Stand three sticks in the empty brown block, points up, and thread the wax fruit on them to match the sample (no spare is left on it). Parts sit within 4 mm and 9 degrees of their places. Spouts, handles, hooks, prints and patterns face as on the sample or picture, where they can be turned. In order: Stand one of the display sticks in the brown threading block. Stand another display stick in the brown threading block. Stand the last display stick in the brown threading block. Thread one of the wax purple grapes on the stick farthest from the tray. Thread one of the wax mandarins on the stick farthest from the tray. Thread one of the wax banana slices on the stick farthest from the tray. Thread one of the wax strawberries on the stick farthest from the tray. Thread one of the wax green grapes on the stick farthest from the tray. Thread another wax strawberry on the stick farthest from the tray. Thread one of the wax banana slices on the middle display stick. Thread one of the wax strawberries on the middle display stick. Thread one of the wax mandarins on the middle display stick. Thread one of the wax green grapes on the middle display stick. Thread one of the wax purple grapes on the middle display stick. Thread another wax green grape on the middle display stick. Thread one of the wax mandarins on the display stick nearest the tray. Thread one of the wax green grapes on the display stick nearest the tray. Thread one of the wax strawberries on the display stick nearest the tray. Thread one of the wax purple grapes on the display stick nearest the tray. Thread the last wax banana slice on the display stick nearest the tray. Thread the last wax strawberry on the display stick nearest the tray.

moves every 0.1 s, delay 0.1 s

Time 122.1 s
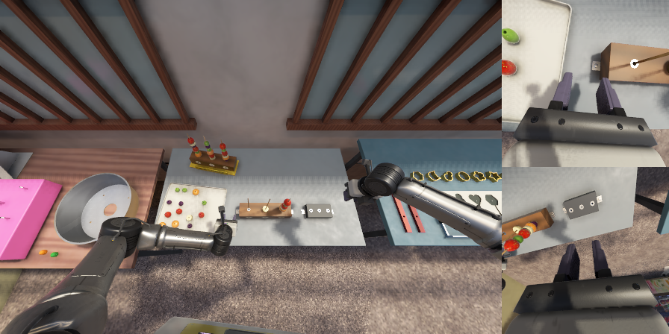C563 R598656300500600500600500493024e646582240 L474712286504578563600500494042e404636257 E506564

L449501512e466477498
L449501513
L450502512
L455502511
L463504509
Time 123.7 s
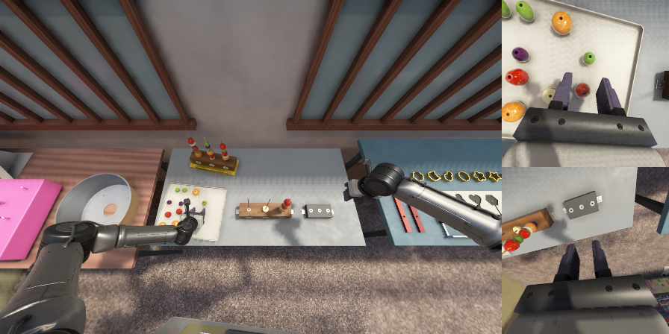C563 R598656300500600500600500493024e646582240 L436719294503578563600500494042e381622251 E506564

L501522499
L500518500
L500512500
hold
hold
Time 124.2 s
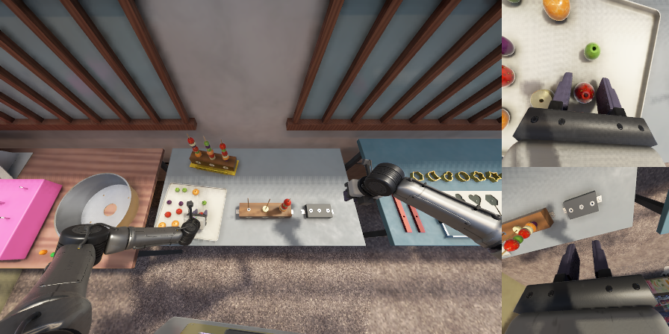C563 R598656300500600500600500493024e646582240 L437728294504578563600500494042e386628250 E506564

L500500500
L500500500500500500487
hold
hold
hold
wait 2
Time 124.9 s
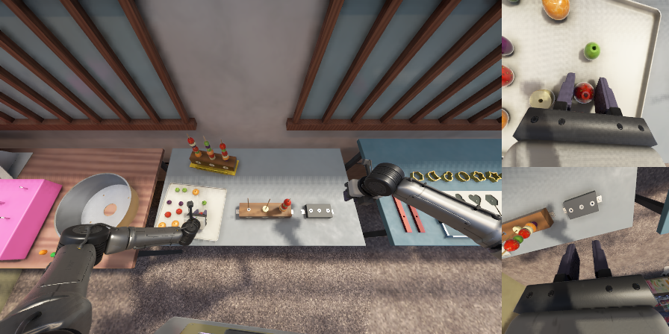C563 R598656300500600500600500493024e646582240 L437728294504578563600500494033e386628250 E506564

hold
hold
L500500500500500500496
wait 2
L500491500
L501480500e490487505
L504468500e487482507
L511461497
L524461492
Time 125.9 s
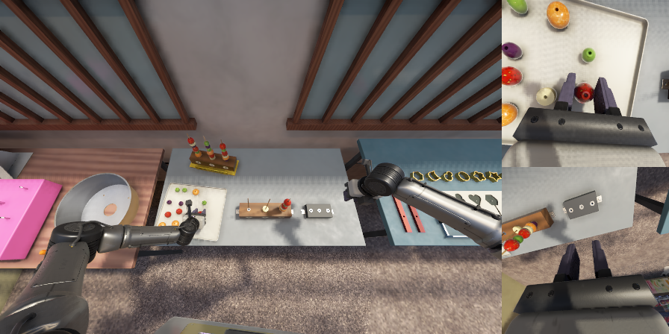C563 R598656300500600500600500493024e646582240 L438720294504578563600500494032e383623252 E506564

L535466489
L542469488
L544471487
L543471487
L543471487e522511513
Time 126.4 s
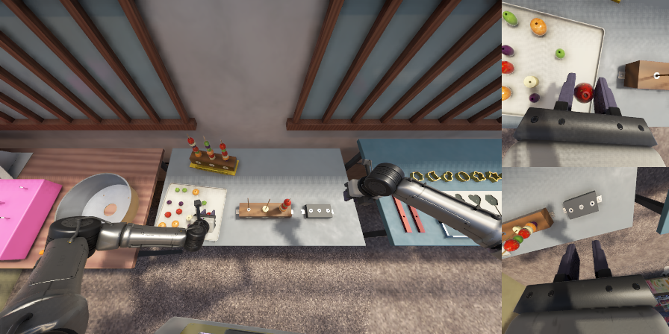C563 R598656300500600500600500493024e646582240 L456701288504578563600500494032e384623255 E506564

L543471489
L543471492
L544471493
L544470496
L544470500
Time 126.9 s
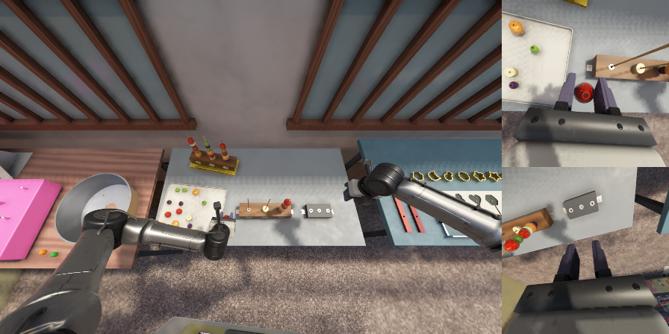C563 R598656300500600500600500493024e646582240 L479685284504578563600500494032e399629262 E506564

L544470503
L544471505
L543471507
L542471509
L541471510
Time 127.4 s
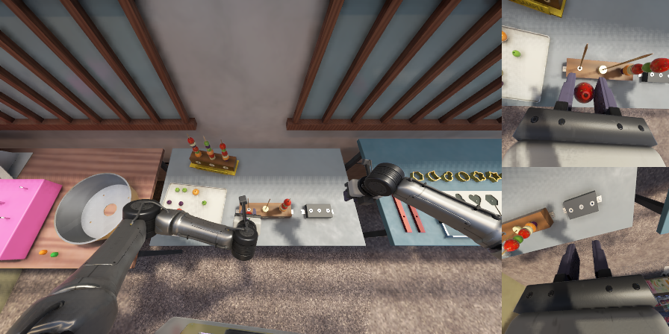C563 R598656300500600500600500493024e646582240 L503669286504578563600500494032e421633271 E506564

L536475508
L528482506
L517491504
L509498502
L503502501
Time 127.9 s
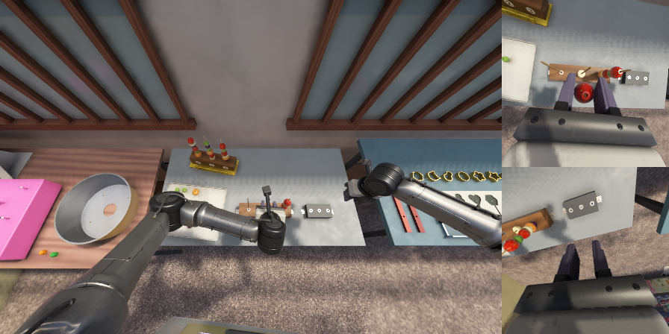C563 R598656300500600500600500493024e646582240 L520657290503578563600500494032e439632277 E506564

L501503500
hold
hold
hold
L500501508
L502501517
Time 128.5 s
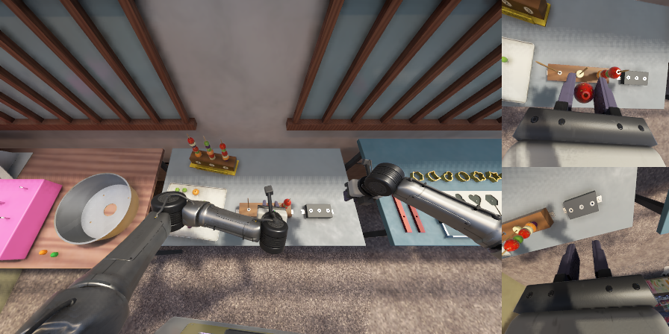C563 R598656300500600500600500493024e646582240 L521658291504578563600500494032e440632277 E506564

L503500523
L504500523
L502503516
L501504508
L501505503
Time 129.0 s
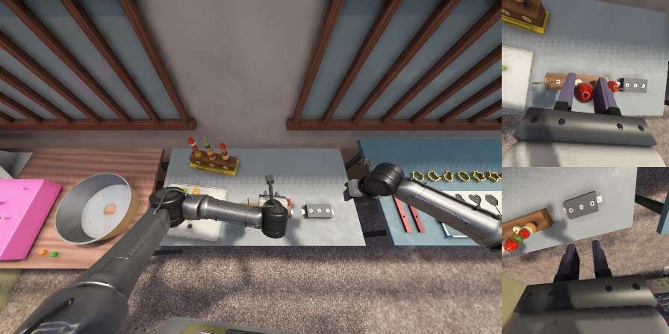C563 R598656300500600500600500493024e646582240 L522659301503578563600500494032e440629280 E506564

L501508501
L500515500
L499523499
L499533499
L500541500
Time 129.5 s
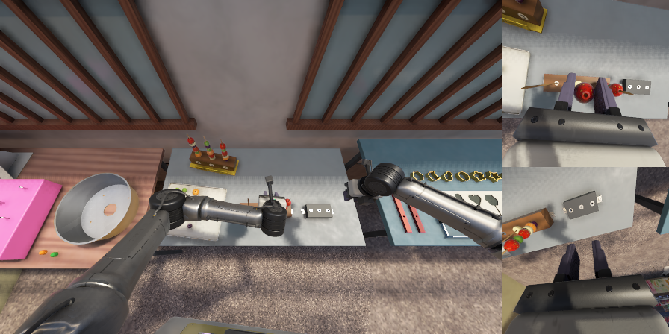C563 R598656300500600500600500493024e646582240 L522666301503578563600500494032e439631278 E506564

L500545500
L499547500
L499547500
L499546500
L499544499
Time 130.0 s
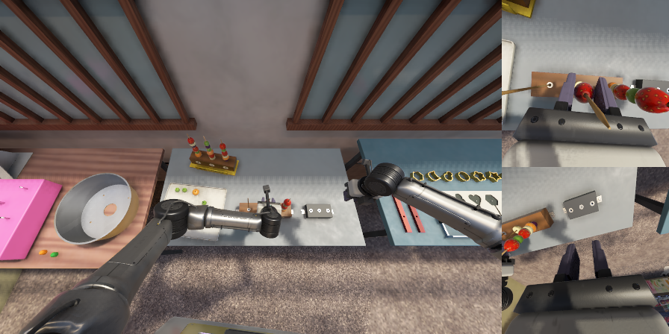C563 R598656300500600500600500493024e646582240 L522690302503578563600500494032e441637271 E506564

L499539499
L499529499
L500518500
L500508500
hold
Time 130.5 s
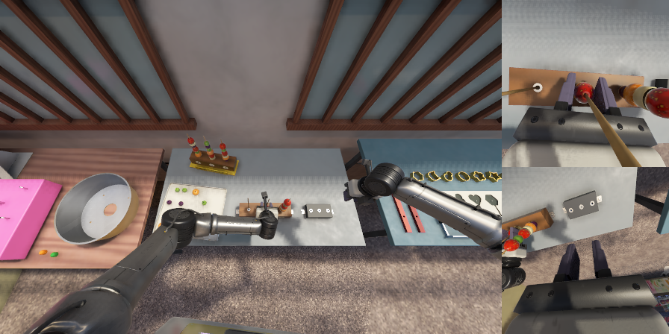C563 R598656300500600500600500493024e646582240 L522709302504578563600500494032e445642266 E506564

hold
L500499501500500500511
hold
L500500500
hold
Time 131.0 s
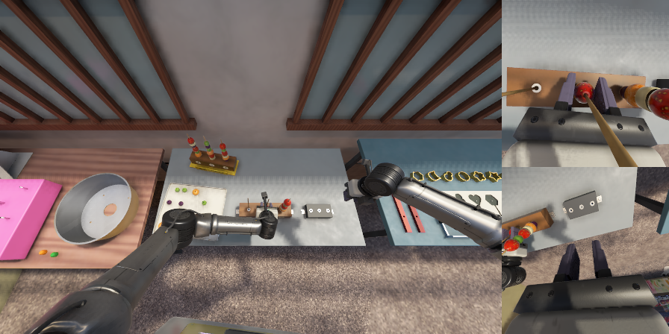C563 R598656300500600500600500493024e646582240 L522709302504578563600500494032e445642266 E506564

hold
hold
L500499499
L499499491
L498498482
L495497470
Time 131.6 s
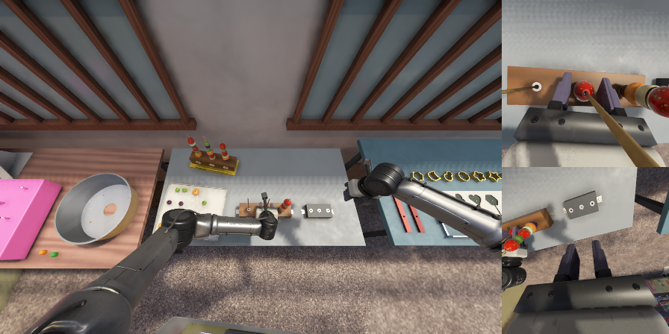C563 R598656300500600500600500493024e646582240 L522709300504578563600500494043e444642265 E506564

L491496463500500500504
L479498469
L466500481500499500500e469500497
L455502493
L450503499500499500500
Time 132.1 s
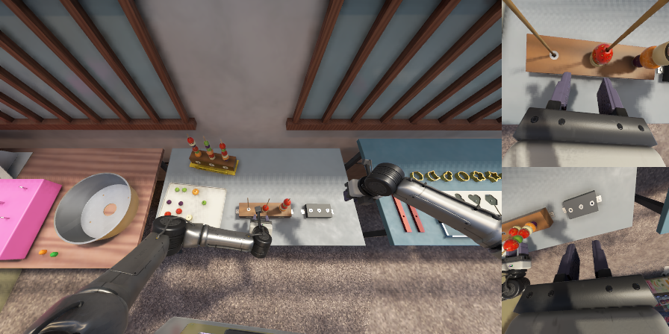C563 R598656300500600500600500493024e646582240 L513708285504578563600500495047e434644261 E506564

L447503502
L447503505500499500500
L449503511
L451503516500499500500
L452503521
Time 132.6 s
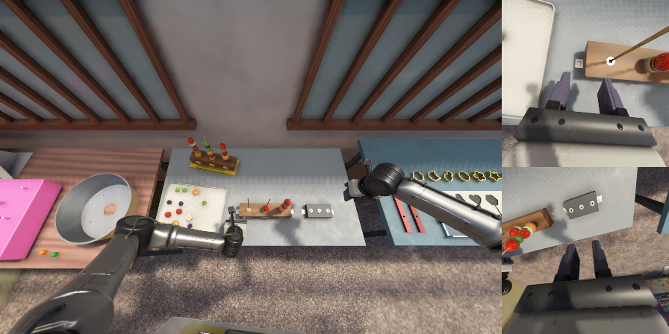C563 R598656300500600500600500493024e646582240 L485709286503578563600500496047e410638259 E506564

L453503525500499500500
L455503528500498501500
L458503531e477479505
L459503532500499500500e480479506
L458503533
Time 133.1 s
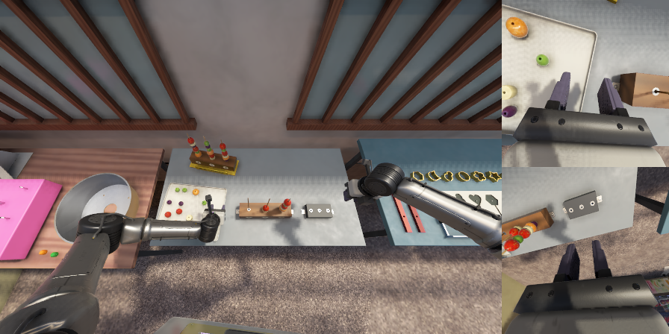C563 R598656300500600500600500493024e646582240 L459711299501578563600500498047e393628259 E506564

L458503532500499500500
L458502532
L459503532500499500500
L460503532500499500500
L466504526500499500500
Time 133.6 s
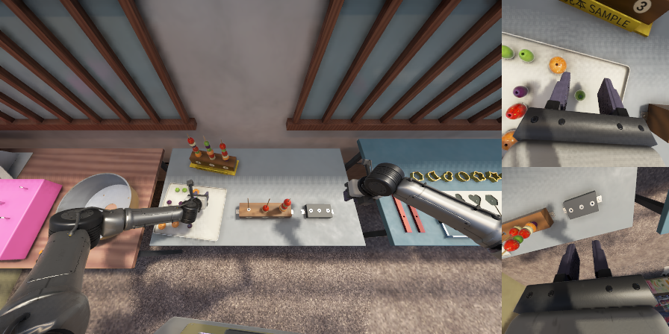C563 R598656300500600500600500493024e646582240 L436712316500578563600500500047e385619260 E506564

L474506520
L485508512
L493508505
L498506501
L500504500
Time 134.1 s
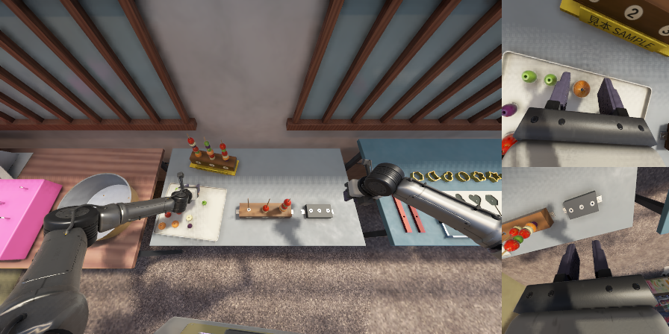C563 R598656300500600500600500493024e646582240 L424716325500578563600500501047e384618261 E506564

hold
hold
hold
L500507500
L501514501
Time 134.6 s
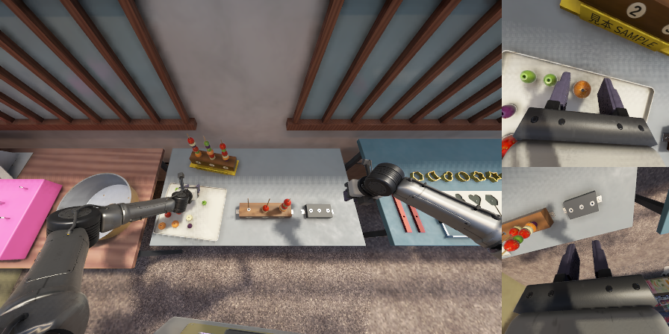C563 R598656300500600500600500493024e646582240 L424717325500578563600500501047e385618261 E506564

L501520500
L501522500
L500518500
L500512500
L499506500
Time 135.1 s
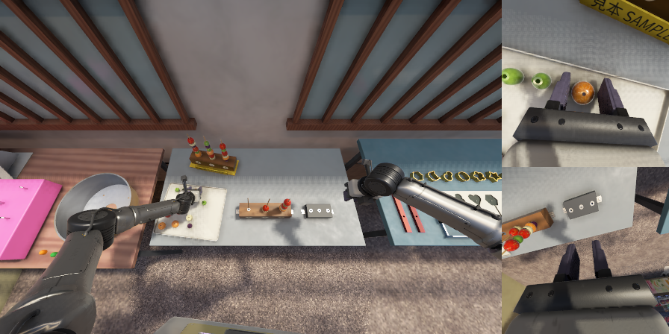C563 R598656300500600500600500493024e646582240 L424727325500578563600500501047e391625260 E506564

hold
hold
L500500500500499500486
hold
L500500500500500500500
hold
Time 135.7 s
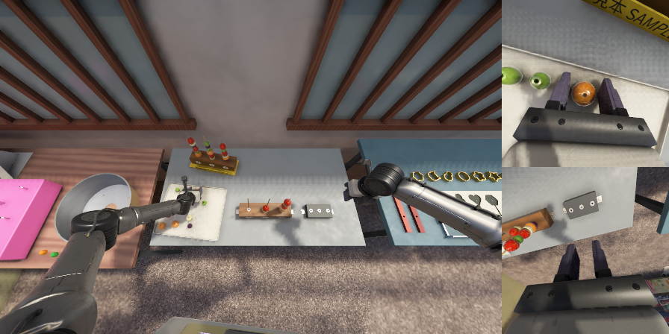C563 R598656300500600500600500493024e646582240 L424728325499578563600500502044e392626260 E506564

hold
hold
L500500500500500500495
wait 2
L501491500
L501481499
L503469498
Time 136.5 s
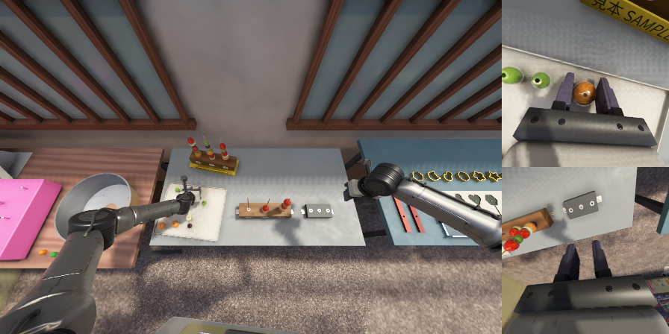C563 R598656300500600500600500493024e646582240 L424725325499578563600500501037e391625260 E506564

L509463495
L521465488500501500500
L531470481e493488504
L538475476
L540476475500501500500
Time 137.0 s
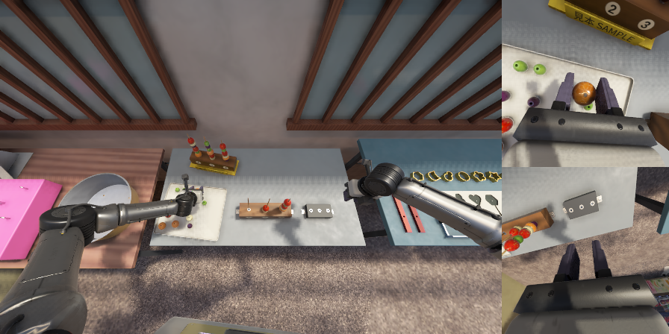C563 R598656300500600500600500493024e646582240 L434708319500578563600500500037e383616261 E506564

L540477475
L539477476500501500500
L540477476
L540477476500501500500
L539477475
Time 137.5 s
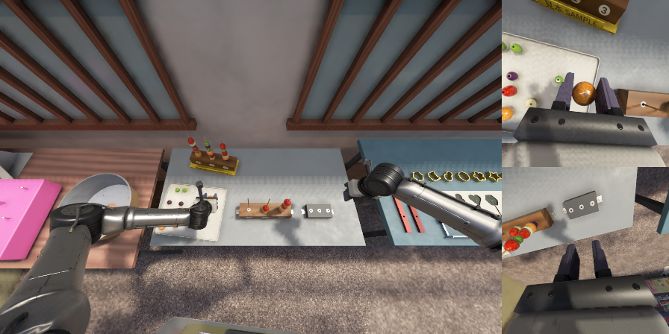C563 R598656300500600500600500493024e646582240 L456695306500578563600500499037e386618263 E506564

L539477475500501500500
L540477476e523511510
L540476476500501500500e527512511
L540476476e530514510
L540476477500501500500
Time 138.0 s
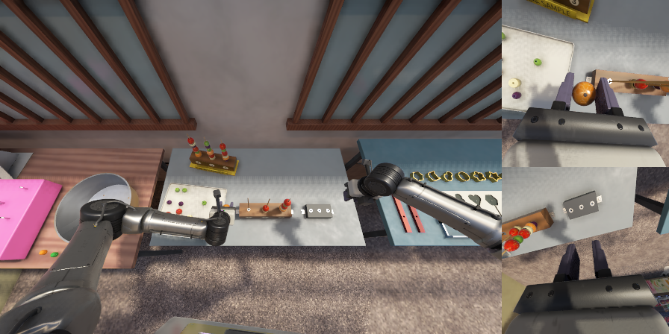C563 R598656300500600500600500493024e646582240 L478682293501578563600500497037e397624268 E506564

L541476480
L542475484500501500500
L544474489
L544474495500501500500
L543474504
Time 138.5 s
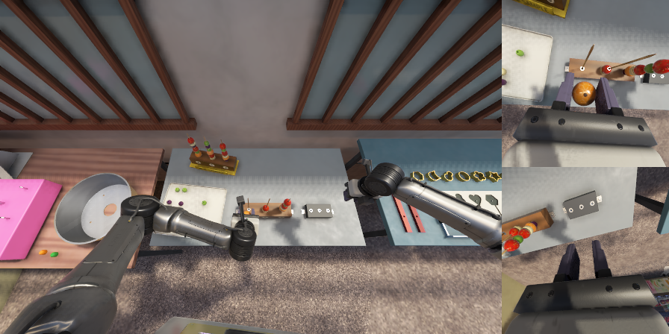C563 R598656300500600500600500493024e646582240 L502668285502578563600500496037e418631273 E506564

L541475510500501499500
L534480511
L526485510500501500500
L516493506
L508499504
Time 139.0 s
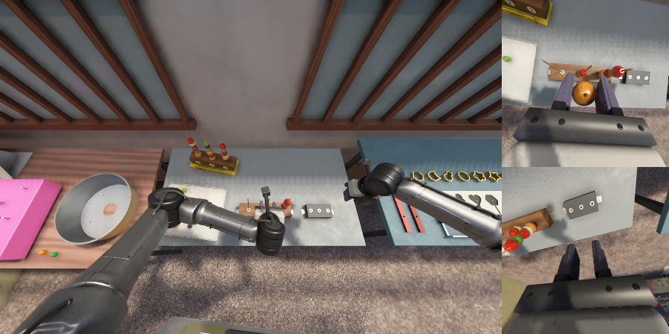C563 R598656300500600500600500493024e646582240 L520657290504578563600500494037e438629279 E506564

L503503501
L501503500
L500502500
hold
hold
hold
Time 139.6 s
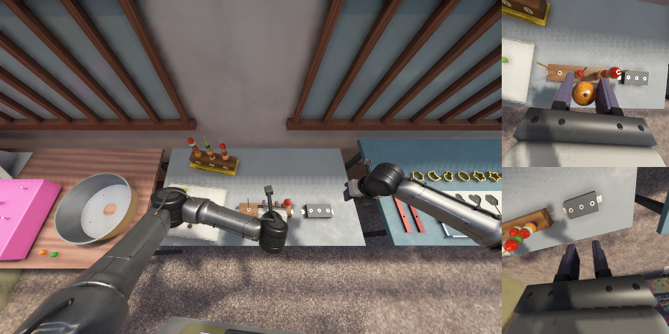C563 R598656300500600500600500493024e646582240 L521658291504578563600500494037e440629280 E506564

L501500508
L502500517
L502501523
L502501523
L502502517
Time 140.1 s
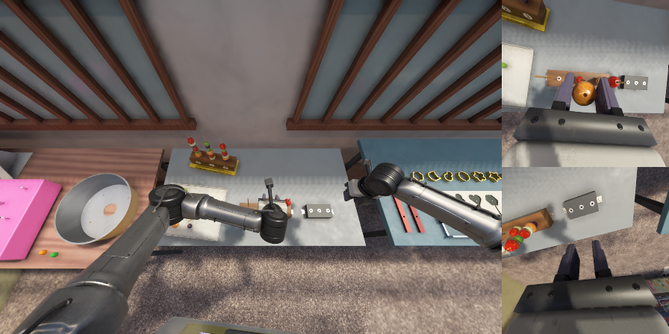C563 R598656300500600500600500493024e646582240 L522659298504578563600500494037e439628281 E506564

L502503510
L501506504
L500508501
L500515500
L500524500
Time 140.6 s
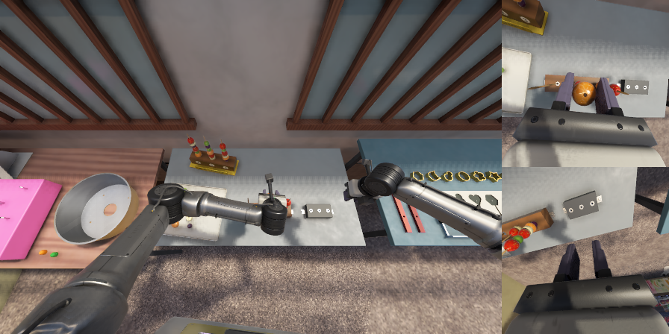C563 R598656300500600500600500493024e646582240 L522662302504578563600500494037e439627282 E506564

L500535499
L499543499
L499547499
L499547499
L500545499
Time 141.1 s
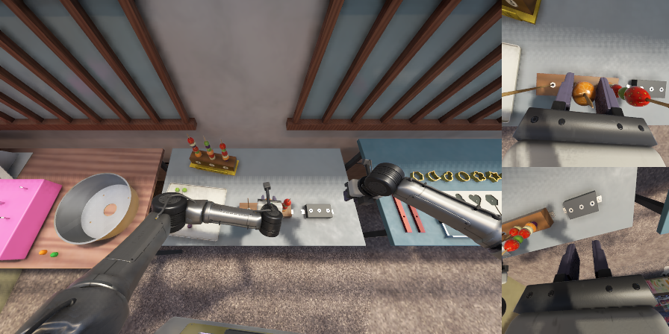C563 R598656300500600500600500493024e646582240 L522683302504578563600500494037e440633276 E506564

L499541499
L500530500
L500518500
L500508500
hold
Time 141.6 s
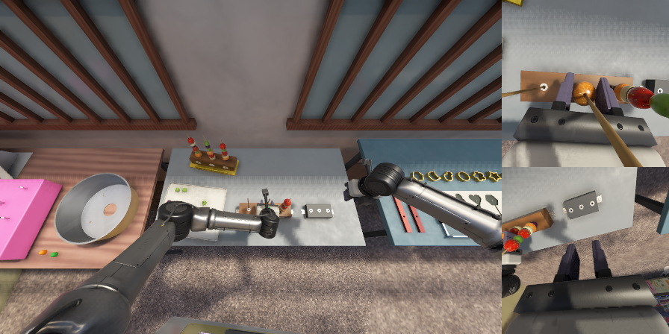C563 R598656300500600500600500493024e646582240 L522700302504578563600500494037e443638271 E506564

L500500500
hold
L500500500500500500511
hold
hold
hold
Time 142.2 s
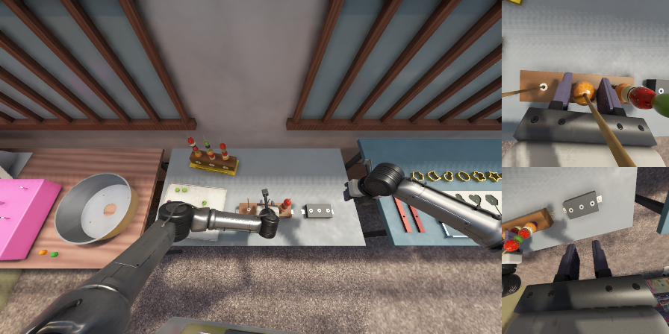C563 R598656300500600500600500493024e646582240 L522700302504578563600500494046e443638271 E506564

L499500499
L499499491
L498498480
L494497468
L489497461500500500487
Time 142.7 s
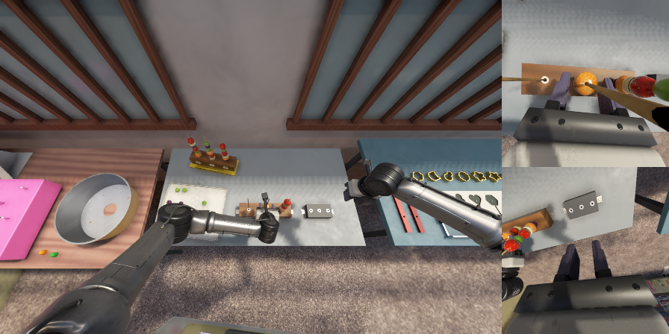C563 R598656300500600500600500493024e646582240 L521699296504578563600500494048e442639269 E506564

L476500465
L463504475
L452507487
L448509496
L448510505e455487500
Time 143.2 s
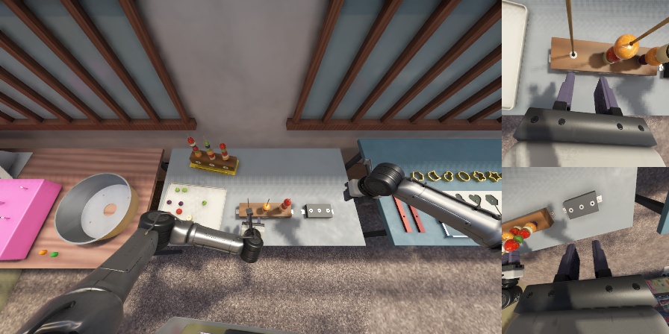C563 R598656300500600500600500493024e646582240 L503701282504578563600500494035e427641263 E506564

L449510512
L450509520
L452509523
L453509525
L454509527
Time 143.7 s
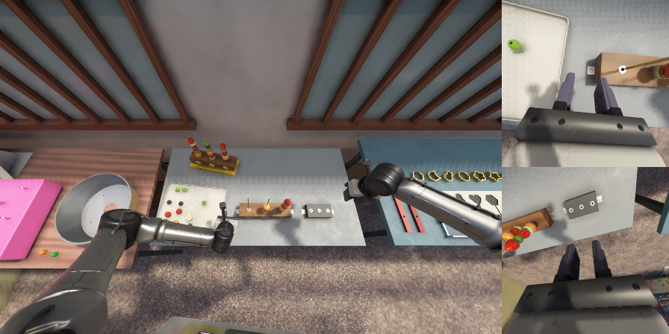C563 R598656300500600500600500493024e646582240 L476706290504578563600500494035e404633262 E506564

L453509528
L454508528
L454508527e478481500
L456509526e482483500
L461509522
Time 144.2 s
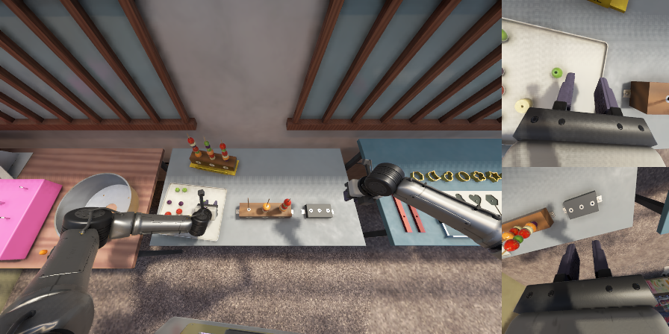C563 R598656300500600500600500493024e646582240 L450711304504578563600500494035e389623261 E506564

L470510517
L482510511
L492509506
L497507501
L499505499
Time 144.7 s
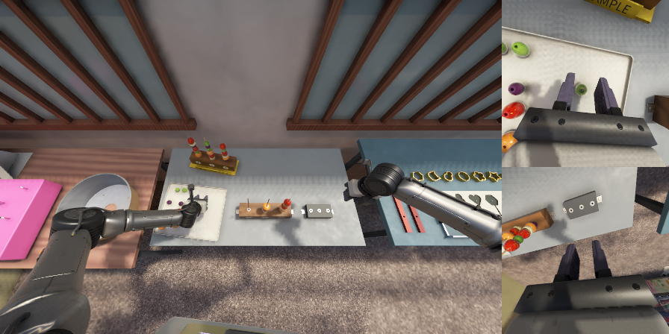C563 R598656300500600500600500493024e646582240 L439716310504578563600500494035e386620260 E506564

hold
hold
hold
L500506500
L500514500
L501520500
